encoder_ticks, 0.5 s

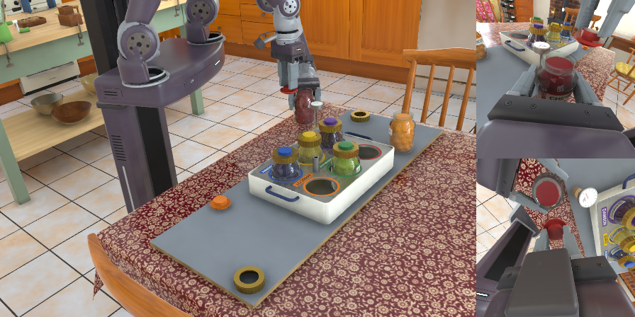R joints -35 25 23 93 -1 40 -22, 391 43 182, -1 -2 -100, 84 -54 0, 30. L joints 21 39 80 45 -98 -82 -165, 424 92 96, 25 -95 -17, -97 -25 -1, 70. Torso joints 709. Base. Camera 796 -1200 660, -38 79 -48, 92 38 -10
1646,2337,2305,3109,2037,2500,1803,30,2282,2492,2961,2562,929,1112,174,70,709,0,0,2048

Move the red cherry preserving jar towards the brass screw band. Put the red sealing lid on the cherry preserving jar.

1596,2410,2268,3011,2041,2555,1775,20,2287,2474,2975,2578,879,1100,160,58,709,0,0,2048
